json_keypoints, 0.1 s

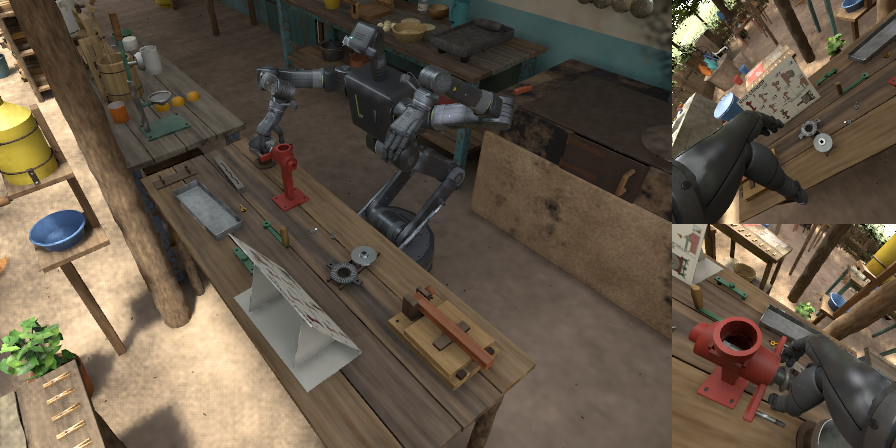R 511 -75 204, -5 14 -99, 100 0 -5, 51, tips 15 14 124, 24 80 125, 6 80 125, -10 39 64, -22 39 57. L 352 455 397, 0 0 -100, -100 0 0, 96, tips 15 12 123, 21 -106 124, 4 -106 125, -13 -107 122, -28 -104 102. Base. Camera 1164 1314 1171, -41 -62 -67, -81 59 -5
{"right": {"points": [517.2, -90.9, 322.3, 475.9, -74.5, 205.4, 546.3, -74.8, 201.8], "thumb": [14.8, 14.3, 124.3], "index": [23.5, 79.6, 125.1], "middle": [6.5, 80.0, 124.9], "ring": [-9.7, 39.3, 64.3], "little": [-21.7, 39.5, 56.6]}, "left": {"points": [352.3, 455.5, 517.0, 294.3, 455.1, 397.1, 410.3, 455.3, 397.0], "thumb": [15.0, 12.0, 123.1], "index": [21.1, -105.7, 124.2], "middle": [4.0, -106.2, 125.3], "ring": [-12.5, -106.9, 121.5], "little": [-28.1, -104.4, 102.2]}, "base": [0.0, 0.0, 0.000]}

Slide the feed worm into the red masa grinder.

{"right": {"points": [516.4, -100.4, 321.1, 478.8, -91.4, 202.7, 545.7, -91.8, 200.4], "thumb": [14.8, 17.2, 124.3], "index": [23.5, 77.6, 125.1], "middle": [6.5, 78.0, 124.9], "ring": [-9.7, 40.3, 66.3], "little": [-20.7, 39.5, 59.6]}, "left": {"points": [352.4, 455.4, 517.2, 294.4, 455.1, 397.2, 410.4, 455.3, 397.2]}, "base": [0.1, -0.1, 0.000]}
